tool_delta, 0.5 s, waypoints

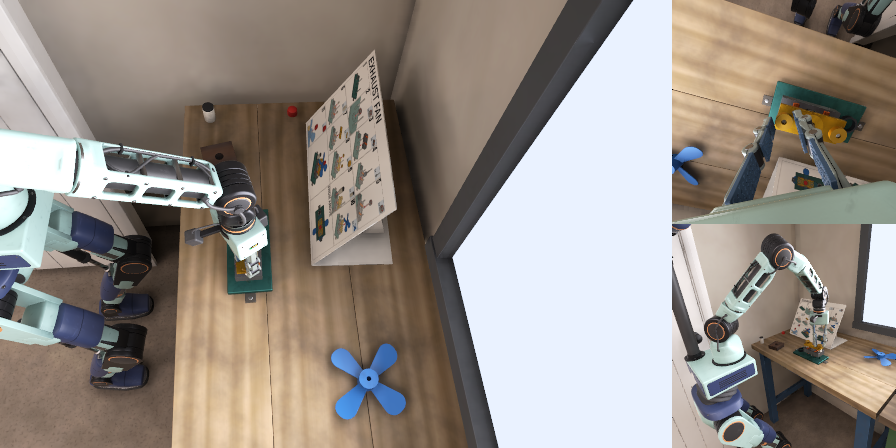R -109 945 412, 1 100 0, -61 1 79, 33. Base. Camera 1058, 7 88 47, 100 -8 0

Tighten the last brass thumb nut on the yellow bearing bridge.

R500500501500500375500 B500500500
